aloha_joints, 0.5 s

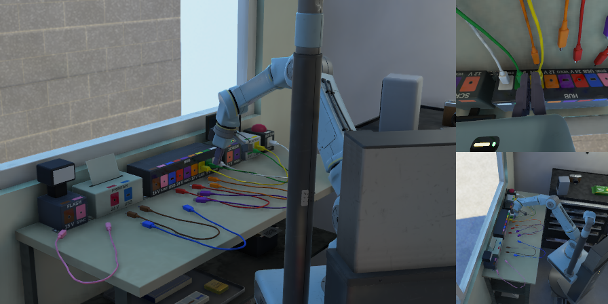R joints -6 44 22 79 -23 55 -45, 655 228 66, 15 21 -97, -83 56 0, 4. Torso joints 403. Base. Camera -1134 526 651, 94 -17 -29, -18 -98 1
[-0.102, 0.767, 0.377, 1.385, -0.405, 0.951, -0.778, 0.05, 0.403, 0.000, 0.000, 0.000]

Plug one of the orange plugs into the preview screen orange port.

[-0.104, 0.791, 0.372, 1.406, -0.397, 0.897, -0.760, 0.10, 0.403, 0.000, 0.000, 0.000]
